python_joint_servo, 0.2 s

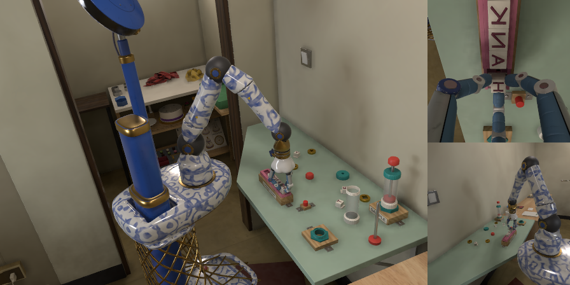R joints 48 21 -5 125 3 34 -8, 282 -292 69, 0 0 -100, 68 -73 0, 21, tips 0 -20 145, 16 9 145, -15 9 145. Torso joints 526. Camera -607 -1179 980, 48 74 -47, 79 -60 -13
arm.servo_j([0.846, 0.368, -0.084, 2.180, 0.055, 0.595, -0.148])
arm.gripper.move(0.021)
arm.move_thumb(0.000, -0.020, 0.145)
arm.move_index(0.016, 0.009, 0.145)
arm.move_middle(-0.015, 0.009, 0.145)
torso.move(0.526)

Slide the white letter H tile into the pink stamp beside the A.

arm.servo_j([0.807, 0.351, -0.079, 2.215, 0.054, 0.579, -0.106])
arm.gripper.move(0.007)
arm.move_thumb(0.000, -0.012, 0.142)
arm.move_index(0.007, 0.002, 0.140)
arm.move_middle(-0.009, 0.006, 0.143)
